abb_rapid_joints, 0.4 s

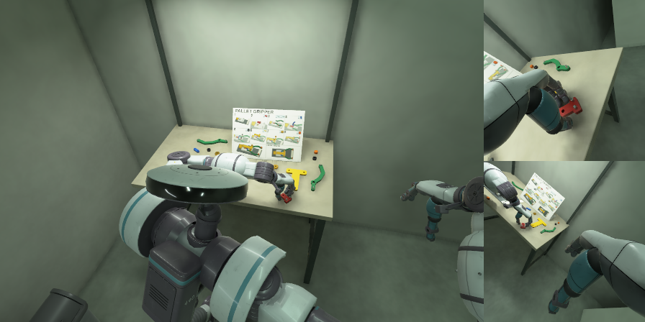R joints 114 93 -54 111 112 -83 -13, 528 -499 385, 0 0 -100, 81 59 1, 119, tips 21 -14 152, 30 130 154, 6 130 155. L joints 91 40 -74 122 39 -79 60, 658 18 21, 0 0 -100, -95 31 0, 36, tips 22 -30 153, 34 -87 155, 9 -86 154. Torso joints 422. Base. Camera -159 -375 1075, 58 46 -67, 58 -81 -6
T_ROB_R: MoveAbsJ [114.3,93.4,-54.0,111.2,111.9,-83.1,-13.1], vmax, fine, tool0;
T_ROB_R: g_MoveTo 119.0;
T_ROB_R: Set_thumb [21.3,-13.6,151.9];
T_ROB_R: Set_index [29.9,129.6,153.6];
T_ROB_R: Set_middle [5.8,130.3,154.5];
T_ROB_L: MoveAbsJ [90.6,40.1,-74.1,121.7,38.5,-79.2,59.8], vmax, fine, tool0;
T_ROB_L: g_MoveTo 36.0;
T_ROB_L: Set_thumb [21.5,-29.8,153.3];
T_ROB_L: Set_index [34.2,-86.6,154.9];
T_ROB_L: Set_middle [8.7,-85.8,154.2];
Set_torso [421.5];
Set_base [0.0,0.0,0.0];

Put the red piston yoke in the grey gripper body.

T_ROB_R: MoveAbsJ [114.3,93.3,-54.0,111.1,111.8,-83.1,-13.1], vmax, fine, tool0;
T_ROB_R: Set_thumb [21.2,-13.5,151.9];
T_ROB_R: Set_index [30.0,129.5,153.6];
T_ROB_R: Set_middle [5.7,130.2,154.5];
T_ROB_L: MoveAbsJ [90.3,40.1,-74.2,121.5,38.2,-78.9,59.7], vmax, fine, tool0;
T_ROB_L: g_MoveTo 31.4;
T_ROB_L: Set_thumb [21.5,-32.9,153.2];
T_ROB_L: Set_index [33.1,-81.6,154.9];
T_ROB_L: Set_middle [8.7,-82.8,154.2];
